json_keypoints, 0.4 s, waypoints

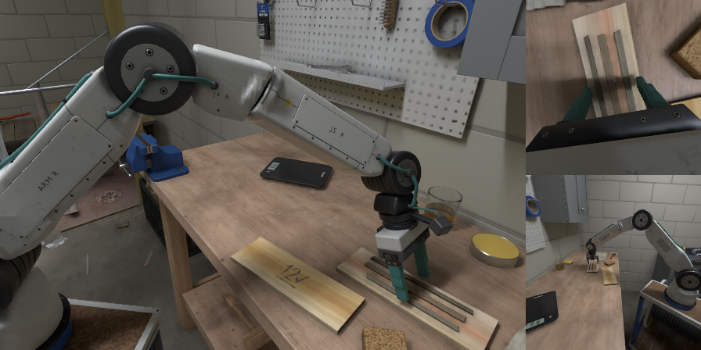R 395 -760 39, -25 -30 -92, -77 64 0, 79. Camera -109 -530 509, 89 11 -45, 12 -99 0
{"arm": {"points": [424.6, -723.9, 149.2, 432.6, -791.5, 38.8, 357.2, -728.2, 38.4]}}

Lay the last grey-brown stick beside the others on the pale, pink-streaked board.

{"arm": {"points": [425.0, -724.3, 143.9, 435.3, -793.7, 33.4, 355.2, -726.4, 33.2]}}
